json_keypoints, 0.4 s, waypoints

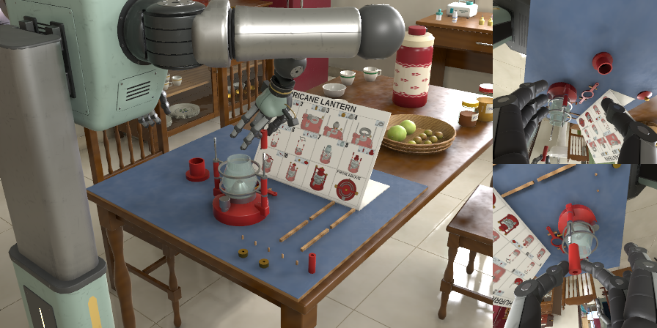R 462 -111 297, 9 42 -90, -97 25 2, 12, tips 0 -16 144, 23 78 145, 0 14 146, -23 82 144. L 429 274 267, 13 -35 -93, 94 34 0, 80, tips 0 49 145, 23 -48 147, 0 -48 147, -23 -48 147. Base. Camera -574 -951 863, 68 59 -44, 65 -76 -3
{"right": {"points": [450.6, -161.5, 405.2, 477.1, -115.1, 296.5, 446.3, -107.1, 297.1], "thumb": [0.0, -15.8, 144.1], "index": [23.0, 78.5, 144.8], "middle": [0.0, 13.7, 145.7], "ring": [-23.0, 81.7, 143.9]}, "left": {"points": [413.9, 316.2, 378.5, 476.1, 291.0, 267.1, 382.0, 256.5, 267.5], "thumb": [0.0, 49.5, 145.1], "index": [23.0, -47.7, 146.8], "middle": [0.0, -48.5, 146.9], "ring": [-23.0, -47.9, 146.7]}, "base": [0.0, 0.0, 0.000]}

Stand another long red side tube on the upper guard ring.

{"right": {"points": [458.4, -152.4, 400.6, 480.5, -105.5, 292.0, 461.3, -99.9, 292.3], "thumb": [0.0, -3.4, 139.4], "index": [23.0, 78.7, 144.9], "middle": [0.0, -4.6, 137.5], "ring": [-23.0, 81.4, 144.1]}, "left": {"points": [413.6, 316.1, 378.7, 476.0, 291.0, 267.3, 381.7, 256.4, 267.6], "thumb": [0.0, 49.6, 145.0], "index": [23.0, -47.7, 146.7], "middle": [0.0, -48.1, 147.0], "ring": [-23.0, -48.3, 146.7]}, "base": [-0.2, -0.1, 0.000]}
